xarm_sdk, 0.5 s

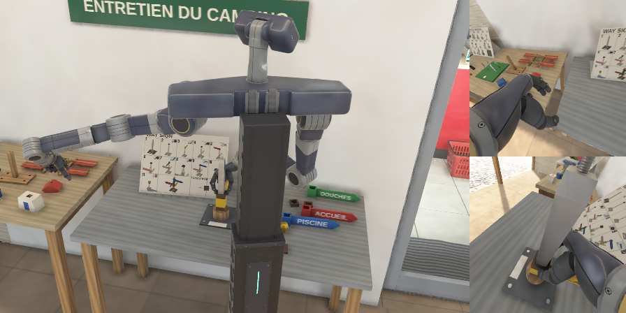R 383 66 875, -36 12 -92, 34 94 0, 36, tips 15 18 125, 24 68 125, 6 69 125, -10 43 56, -22 42 51. L 314 683 1039, 15 -40 -90, -94 -35 0, 56, tips 15 -12 125, 24 -82 125, 6 -83 125, -10 -40 66, -21 -40 59. Base. Camera -1229 253 1938, 87 -13 -48, -13 -99 3
right.set_servo_cartesian([382.5, 66.0, 875.2, -179.8, -22.4, 160.3])
right.set_gripper_position(314)
right.move_thumb(14.8, 18.4, 124.5)
right.move_index(23.8, 68.5, 125.5)
right.move_middle(6.5, 69.3, 125.5)
right.move_ring(-10.3, 43.3, 56.0)
right.move_little(-21.8, 41.8, 50.7)
left.set_servo_cartesian([314.4, 683.0, 1039.2, 179.7, -25.2, -69.4])
left.set_gripper_position(493)
left.move_thumb(14.7, -11.7, 124.5)
left.move_index(23.9, -82.2, 125.3)
left.move_middle(6.5, -82.6, 125.2)
left.move_ring(-9.8, -40.3, 66.1)
left.move_little(-21.1, -39.5, 59.3)
base.move(0.0, 0.0, 0.0)

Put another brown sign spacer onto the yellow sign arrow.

right.set_servo_cartesian([382.7, 65.8, 870.8, -179.8, -22.2, 160.2])
right.set_gripper_position(187)
right.move_thumb(15.0, 22.5, 124.1)
right.move_index(23.4, 66.2, 125.1)
right.move_middle(6.6, 67.3, 125.0)
right.move_ring(-10.5, 43.5, 55.8)
right.move_little(-21.2, 40.9, 51.3)
left.set_servo_cartesian([314.2, 682.8, 1039.5, 179.7, -25.2, -69.4])
left.set_gripper_position(496)
left.move_thumb(14.8, -11.8, 124.6)
left.move_index(24.0, -83.0, 125.1)
left.move_middle(6.5, -82.4, 125.1)
left.move_ring(-9.8, -40.3, 66.3)
left.move_little(-20.8, -39.5, 59.2)
